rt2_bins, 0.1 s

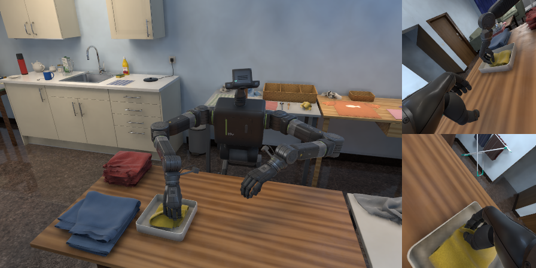R 678 -182 48, -13 -4 -99, 94 31 -13, 2, tips 16 42 123, 21 59 125, 4 60 125, -13 55 122, -28 56 109. L 598 114 152, 23 -25 -94, -63 70 -34, 51, tips 15 -14 125, 21 -79 126, 4 -80 126, -13 -80 122, -28 -82 110. Base. Camera 1516 150 843, -88 -23 -42, -25 97 -2

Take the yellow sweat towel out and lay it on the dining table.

0 127 127 134 130 122 128 255 128 128 128 128 128 128 128 128 128 128 128 128 128 128 128 128 128 128 128 128 128 122 128 128 128 128 128 128 128 128 128 128 128 128 128 128 128 128 128 128
